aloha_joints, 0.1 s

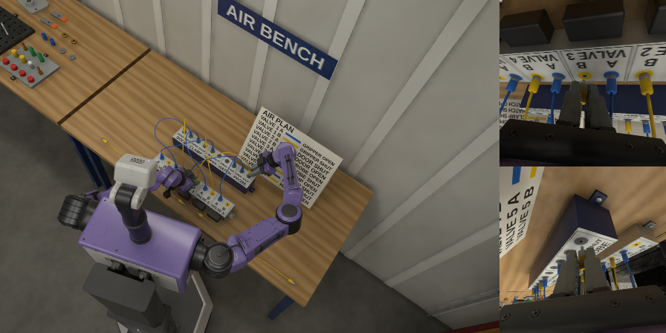R joints 87 44 75 63 -19 -94 -75, 565 -241 109, -22 55 -81, -93 -38 0, 13. L joints 21 21 130 119 -11 96 172, 451 -16 78, 47 -36 -81, 61 79 0, 13. Torso joints 823. Base. Camera -265 -316 1657, 48 5 -87, 30 -95 11
[0.366, 0.365, 2.262, 2.083, -0.190, 1.681, 3.009, 0.13, 1.519, 0.774, 1.307, 1.107, -0.331, -1.648, -1.301, 0.14, 0.823, 0.000, 0.000, 0.000]

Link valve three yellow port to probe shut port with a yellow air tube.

[0.352, 0.368, 2.264, 2.075, -0.187, 1.659, 3.010, 0.00, 1.498, 0.770, 1.318, 1.094, -0.341, -1.644, -1.312, 0.00, 0.823, 0.000, 0.000, 0.000]
